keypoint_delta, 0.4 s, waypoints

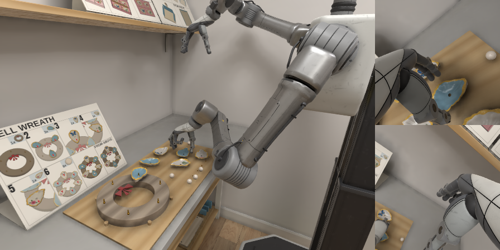R 36 25 1002, 0 100 0, -87 0 49, 104, tips 9 -10 133, 25 112 135, 7 113 135, -11 113 131. L -8 465 933, 0 100 0, 91 0 -42, 73, tips 11 -6 134, 26 -96 136, 7 -95 135, -11 -43 71. Base. Camera 1336, 1 35 94, 100 -3 0

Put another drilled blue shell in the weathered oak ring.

R500500500500500500500500500 L500523501504499498497499504t500500500i500500500m500500500r500499500 B500500500
